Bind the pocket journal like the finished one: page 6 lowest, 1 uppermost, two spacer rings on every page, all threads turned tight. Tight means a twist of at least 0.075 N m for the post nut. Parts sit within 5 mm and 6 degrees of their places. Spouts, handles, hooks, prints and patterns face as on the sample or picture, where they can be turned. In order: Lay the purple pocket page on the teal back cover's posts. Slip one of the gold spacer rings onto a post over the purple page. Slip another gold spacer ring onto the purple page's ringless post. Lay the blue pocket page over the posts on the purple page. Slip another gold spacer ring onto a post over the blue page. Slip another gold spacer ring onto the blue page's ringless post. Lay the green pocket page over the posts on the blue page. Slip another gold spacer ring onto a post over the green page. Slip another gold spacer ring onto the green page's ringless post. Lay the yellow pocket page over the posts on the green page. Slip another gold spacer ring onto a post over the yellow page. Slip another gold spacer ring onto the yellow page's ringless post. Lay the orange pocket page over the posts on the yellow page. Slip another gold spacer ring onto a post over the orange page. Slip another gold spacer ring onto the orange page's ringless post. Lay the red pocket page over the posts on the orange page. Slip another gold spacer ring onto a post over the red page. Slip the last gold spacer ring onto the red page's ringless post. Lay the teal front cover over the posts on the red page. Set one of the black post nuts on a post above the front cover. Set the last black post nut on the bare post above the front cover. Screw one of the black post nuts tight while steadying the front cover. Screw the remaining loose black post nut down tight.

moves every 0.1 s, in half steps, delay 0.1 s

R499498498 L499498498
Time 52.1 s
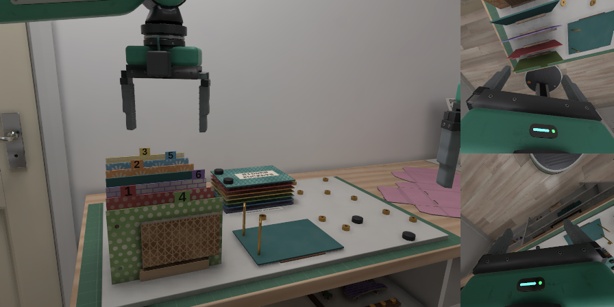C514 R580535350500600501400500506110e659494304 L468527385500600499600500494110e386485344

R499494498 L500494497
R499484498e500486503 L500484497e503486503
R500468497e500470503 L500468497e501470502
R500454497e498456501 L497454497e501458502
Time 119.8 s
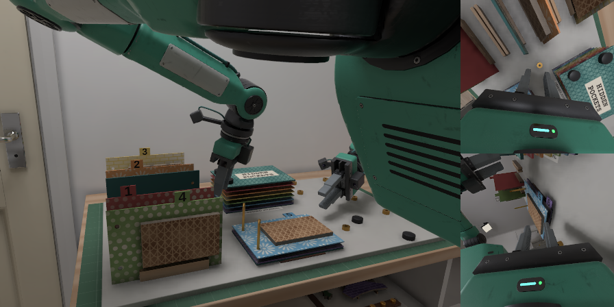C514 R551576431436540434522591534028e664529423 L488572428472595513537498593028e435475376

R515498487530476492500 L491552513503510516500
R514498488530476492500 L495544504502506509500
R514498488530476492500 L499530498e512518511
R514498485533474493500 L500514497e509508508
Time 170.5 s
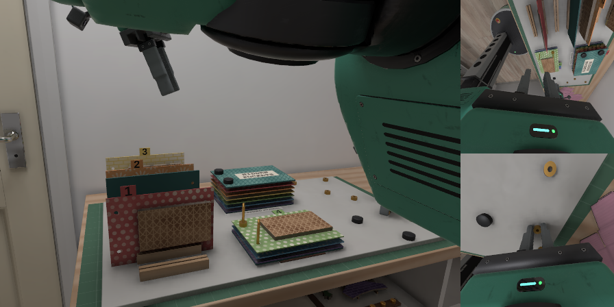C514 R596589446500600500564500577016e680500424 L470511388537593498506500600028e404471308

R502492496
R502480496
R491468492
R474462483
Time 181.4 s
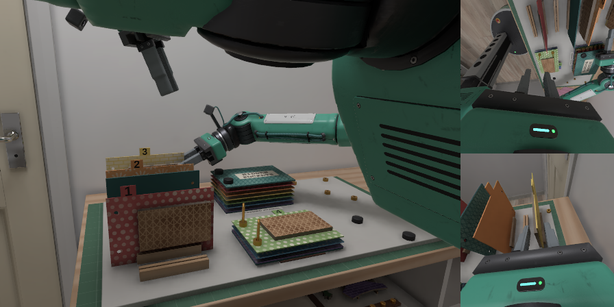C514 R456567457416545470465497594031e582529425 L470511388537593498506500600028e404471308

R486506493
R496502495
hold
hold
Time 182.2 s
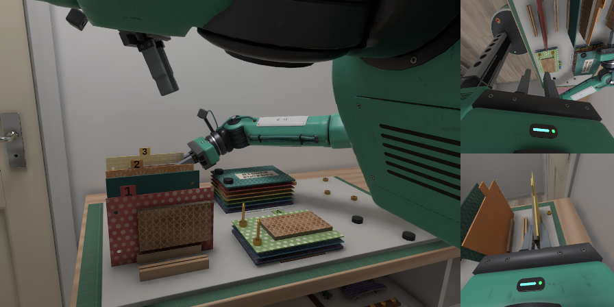C514 R454568456416545470465497594010e579529424 L470511388537593498506500600028e404471308

hold
R503498497500500500497
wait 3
R504486499 L511510501
R503472497 L521524506498498501500
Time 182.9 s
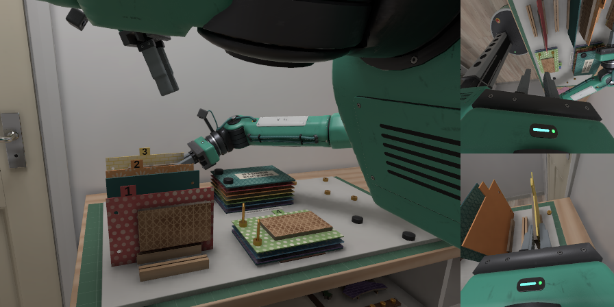C514 R454568456416545470465497594011e580529424 L470512388537593498506499600028e404471309

R503458497 L537544513500496503500
R505450496 L551560517501494504500
R513434500 L560572517
R520418501500500500500 L561578519500496503500
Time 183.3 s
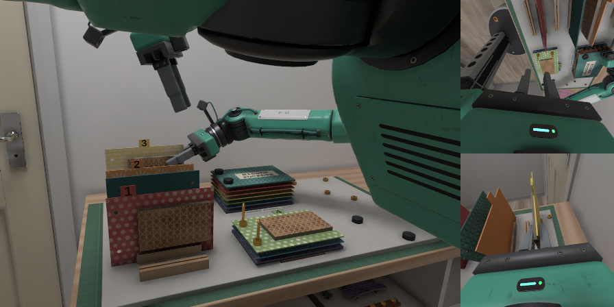C514 R454560456416545470465497594011e583525428 L478522390536593499503500600028e404473317

R531422505496500498500 L563580517500496503500e510514563
R543436510492500497500 L564578519501494504500e515514572
R557456514481500493500 L562576520501494504500e517520572
R565468518472500489500e534482518 L561576519503494503500e520524572
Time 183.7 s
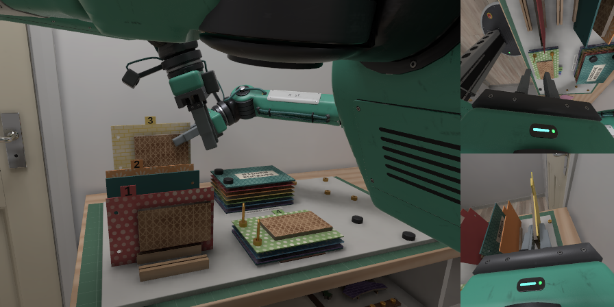C514 R460547457416546469465500594011e590521433 L488537394534594499501500600028e406476327

R583490523467500486500 L554570517
R596488531466502485500 L544554515501496502500
R607500532464502483500 L533542508500496503500
R605496533464500486500 L521524506500496503500
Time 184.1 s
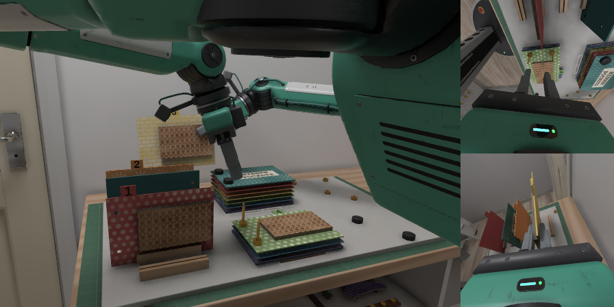C514 R476543462420545460468523592011e601519437 L499552398532595501497500600028e411481341

R599498529464500486500 L510510502
R589498524466500485500
R579500511466500485500
R574504500466502485500
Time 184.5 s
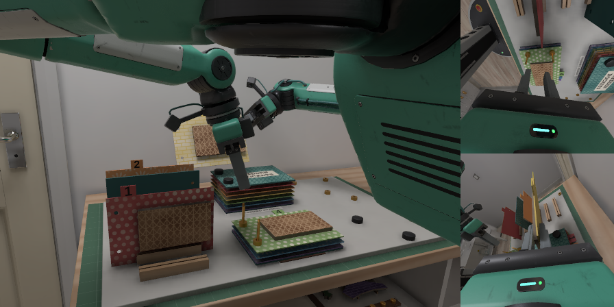C514 R498543469425542449473552581011e613519439 L502555399531595501496500600028e412482344

R569510482466502485500
R567512471466500485500
R569516454464500486500
R568522441464502486500
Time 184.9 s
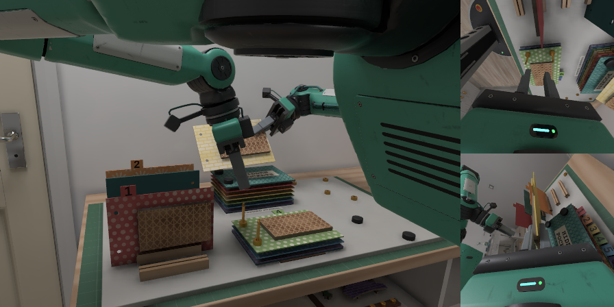C514 R512545465428535440481573566011e625522437 L502555399531595501496500600028e412482344

R568526426464502486500
R563528417466500485500
R559532409466500485500
R555532408464500486500
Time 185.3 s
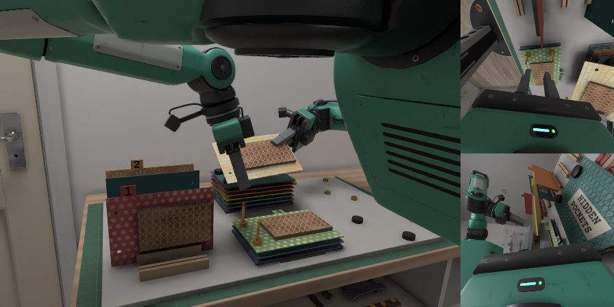C514 R524550452430528434489587548011e637528433 L502555399531595501496500600028e412482344

R555532405464500486500
R554532406464502486500e565522465
R550528414466502485500
R542524427467500486500
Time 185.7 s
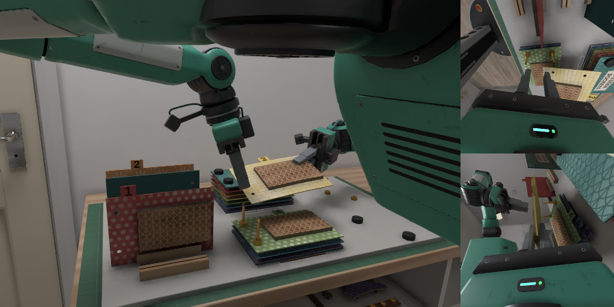C514 R536558431431516429501598521011e655534424 L502555399531595501496500600028e412482344

R531516447472500489500
R518510466479500491500
R508502485
hold
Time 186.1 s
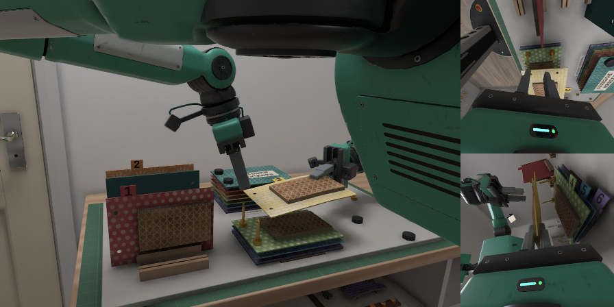C514 R541561421432508427508600504011e660536420 L502555399531595501496500600028e412482344

R500498497500500500500
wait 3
R500500497
hold
hold
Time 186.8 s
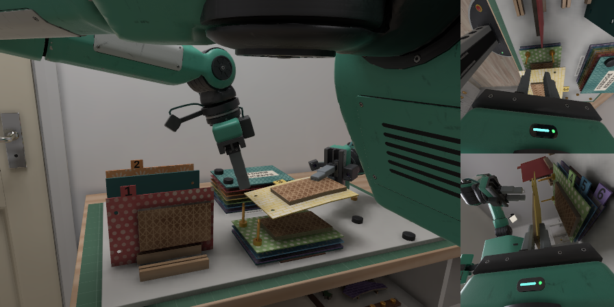C514 R541561421432508427508600503011e660536420 L502555399531595501496500600028e412482344

R499498498
hold
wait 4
R493500492
R484500485500502500500
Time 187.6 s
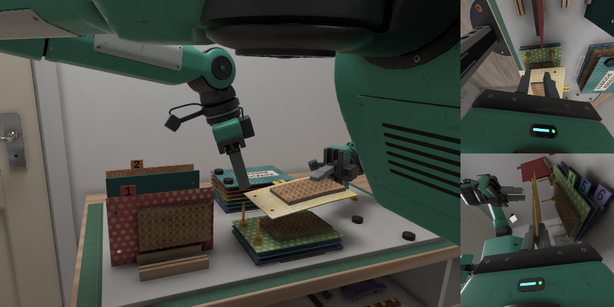C514 R541562421432508427508600503011e660536420 L502555399531595501496500600028e412482344

R477500480
R475502480500502500500
R480508483500502500500
R488516489500504500500
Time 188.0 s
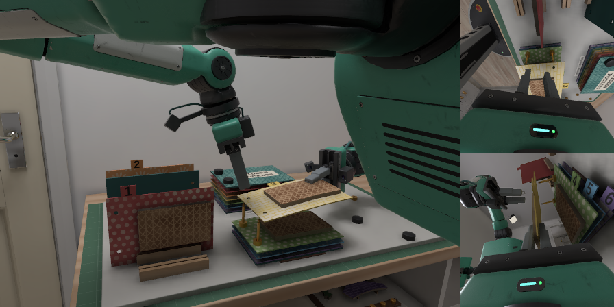C514 R536562417431508428508600503011e657539420 L502555399531595501496500600028e412482344

R496518495
R500516497
R502514499
R502514499
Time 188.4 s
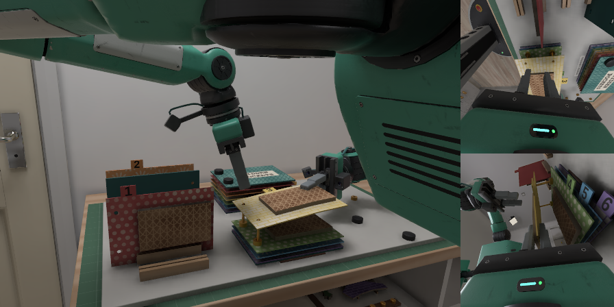C514 R535566416430508429508600503011e657540419 L502555399531595501496500600028e412482344

hold
hold
hold
hold
hold
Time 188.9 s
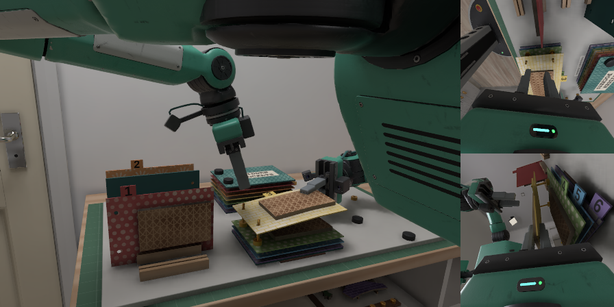C514 R535567416430508429509600503011e656541419 L502555399531595501496500600028e412482344

hold
R502500499 L493488495
R500502500502500499500 L484474490502502499500
R499506498502500496500 L467452486502504499500
R499510496502500496500 L452434481500504497500
R499512496502500496500 L445422479500504497500
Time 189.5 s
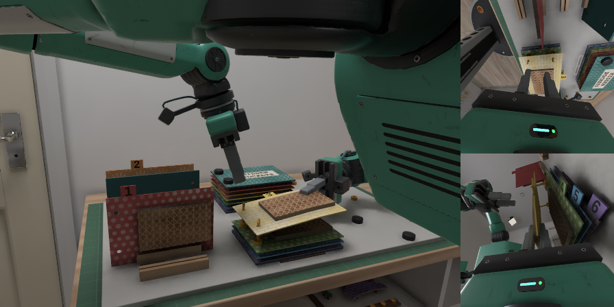C514 R535568417430509429510599503011e656540419 L498550397532595501497500600028e410480339

R500512497502500496500 L442418476500506497500e481468429
R500510500502500496500 L442418476500506497500
R500508500502500496500 L442418479497506497500
R499504498502500496500 L442418479497504497500
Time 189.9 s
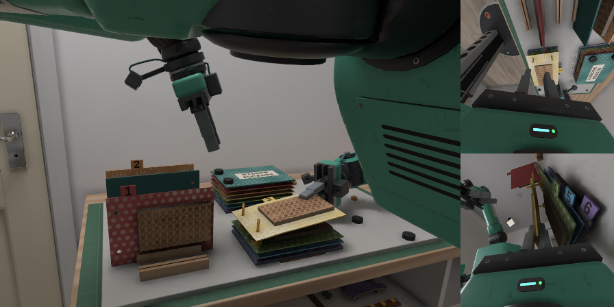C514 R535571416431512429513599504011e655541419 L485531393534594500501499600028e405474321

R500502497502500496522 L444420477500504497500
L449428478500506497500
L459440483
L472458489499504498500
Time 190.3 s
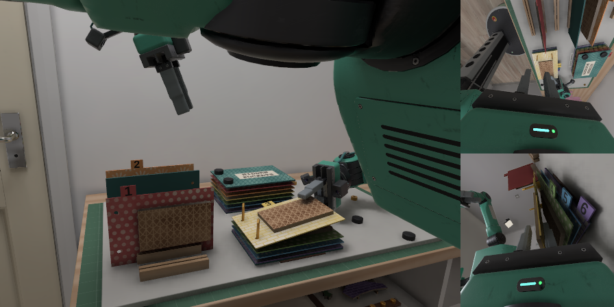C514 R534572416431515429515599505033e655540420 L473516389537593499505499600028e404472310

L483474493
L493486495499502498500
hold
R502498499
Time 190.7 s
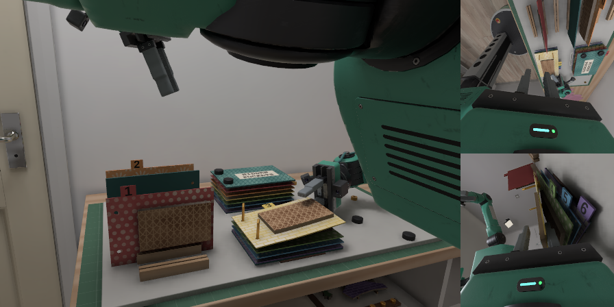C514 R534572416431514429515599505033e655540420 L470511388538593498506500600028e404472308

hold
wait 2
R511498509
R524498522
R534498534
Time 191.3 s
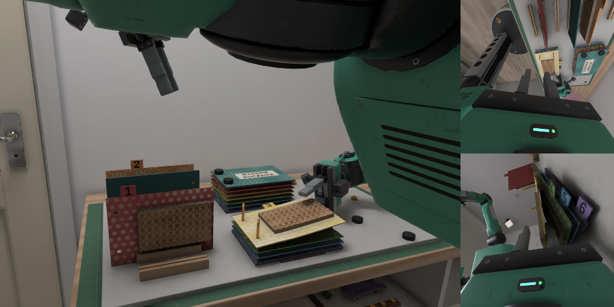C514 R536572418431514429515599505033e656539420 L470511388538593498506500600028e404472308

R541500538
R542498540
R542498540501500502500
R536500535506498500500
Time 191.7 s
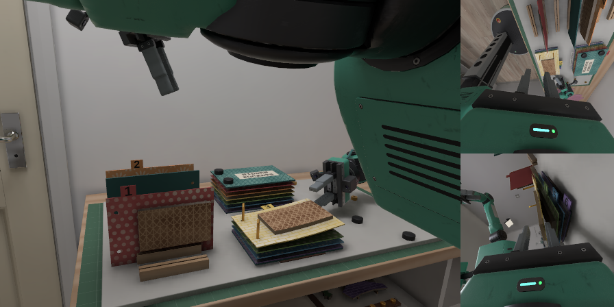C514 R545572427431514429515599505033e660537420 L470511388538593497506500600028e404472308

R532502528511494498500
R528504523520488493500e496468522
R528506523529484491496
R529504525533482490500
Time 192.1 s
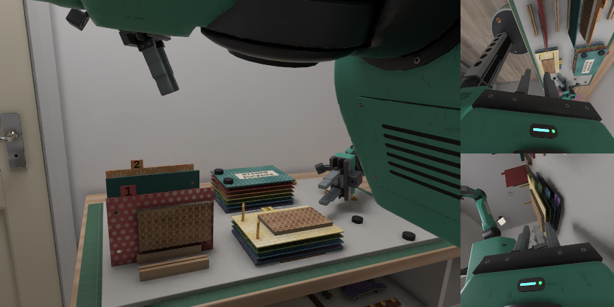C514 R550572432436524427517597516033e660534422 L470511388537593498506500600028e404472308

R532504525533482490500
R532504525533482490500
R531504526533482490500
R531504526533482490500
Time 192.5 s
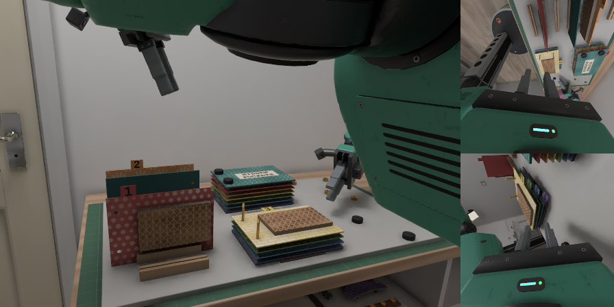C514 R557574438449548429521587544029e661524427 L470511388537593497506500600028e404472308

R529502528533482490500
R529502528533482490500
R530500529533482490500
R530502529533480490500
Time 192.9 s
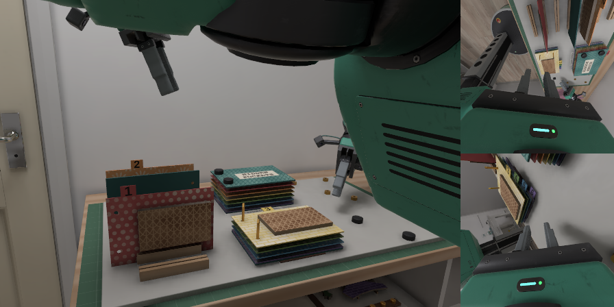C514 R563574444461566435520575564029e661519429 L470511388538593497506500600028e404472308

R530500529533482490500
R530500529535482491500
R532498531533482490500
R530500532533482490500
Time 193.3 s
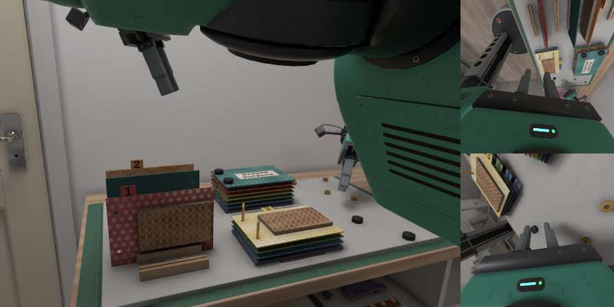C514 R570575451476584451515553583029e662512432 L470511388538593497506500600028e404472308

R529498533533482490500
R530500532533482490500
R529498533533482490500
R529500533533482490500
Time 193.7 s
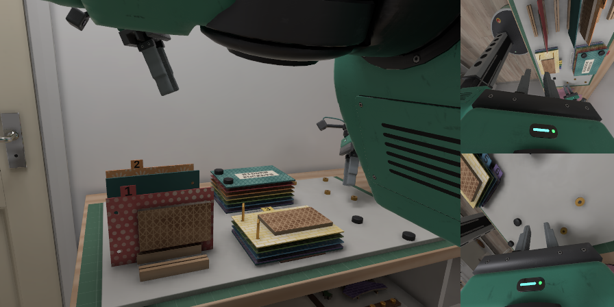C514 R575575458486594467507534594029e664509432 L470511388538593497506500600028e404472308

R529502533533482490500
R529506533532482491500
R527510532532482491500
R521520524526486493500
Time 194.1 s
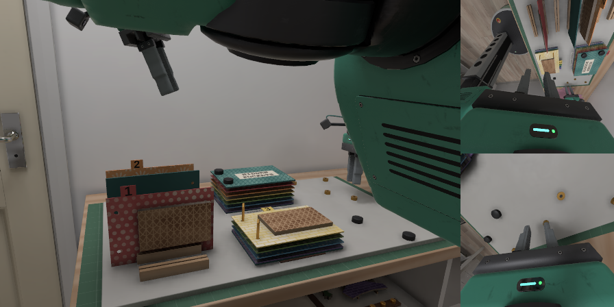C514 R581576466497600492495508600029e666505432 L470511388538593497506500600028e404472308

R514526517519490494500
R509530508
R504526502
hold
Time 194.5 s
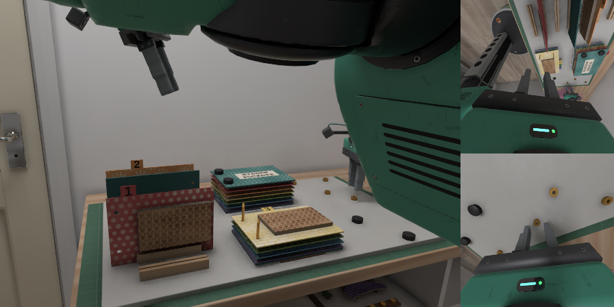C514 R583581468500600500490500600029e667506431 L470511388538593498506500600028e404472308

R500502497
hold
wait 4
R500512497
R500524497
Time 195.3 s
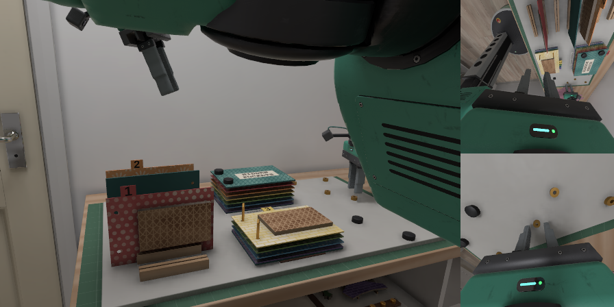C514 R583582468500600500490500600029e666507431 L470511388538593497506500600028e404472308

R502530496
R503528497
R503518497
R500506497501500502500e497496503
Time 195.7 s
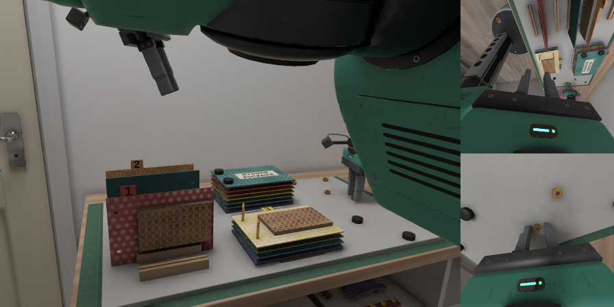C514 R583589468500600500490500600029e665509431 L470511388538593497506500600028e404472308

R500500497
hold
hold
R500500497500500500483
